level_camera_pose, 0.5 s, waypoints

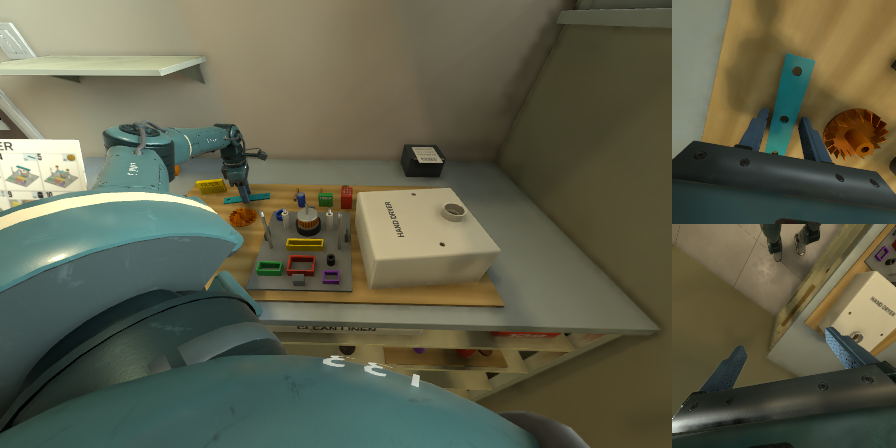R 347 51 92, 0 100 0, -74 0 67, 110. L -312 459 638, 0 100 0, 20 0 -98, 43. Base. Head 42 43. Camera 485, 0 68 73, 100 0 0
R587513273500600500426500567110 L422615410500600500520500402043 B500500500 E500500

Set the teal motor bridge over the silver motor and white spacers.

L423614409500600500519500402023
